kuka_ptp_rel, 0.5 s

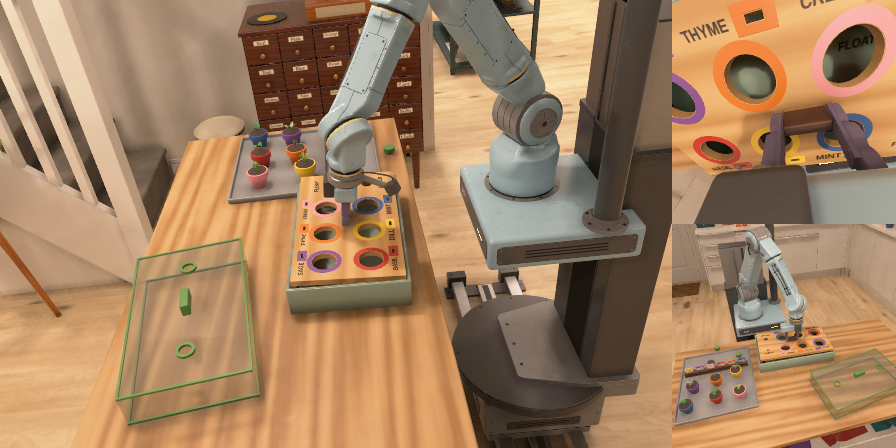R joints -19 27 11 117 -26 38 34, 469 198 92, 10 -2 -99, -3 -100 2, 43. Torso joints 468. Base. Camera 433 1175 760, 5 -82 -57, -99 2 -11

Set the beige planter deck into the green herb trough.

PTP_REL {A1 2.10, A2 1.72, A3 1.42, A4 -0.50, A5 1.78, A6 -0.21, A7 -2.19}
GRIP(30.3)
